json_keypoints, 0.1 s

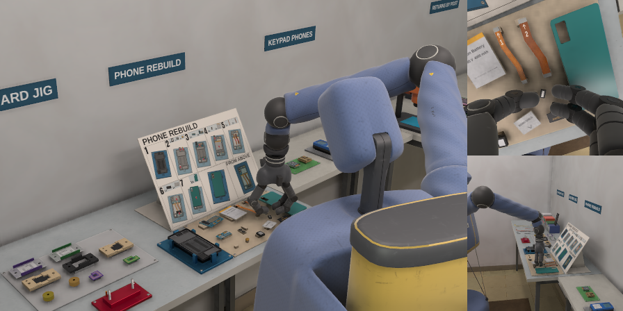R 802 -177 20, 8 0 -100, -2 -100 0, 17, tips 0 -20 158, 15 19 160, -15 19 160. Base. Camera -699 555 935, 85 -34 -40, -37 -93 1
{"arm": {"points": [792.4, -176.9, 140.1, 802.3, -158.6, 20.5, 801.4, -195.5, 20.4], "thumb": [0.0, -20.4, 158.5], "index": [15.2, 19.0, 160.4], "middle": [-15.2, 19.0, 160.4]}, "base": [0.0, 0.0, 0.000]}

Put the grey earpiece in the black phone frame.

{"arm": {"points": [794.1, -175.8, 136.7, 804.0, -157.2, 17.2, 803.1, -194.5, 17.1], "thumb": [0.0, -20.9, 158.4], "index": [15.2, 19.4, 160.2], "middle": [-15.2, 19.4, 160.2]}, "base": [0.0, 0.1, 0.000]}
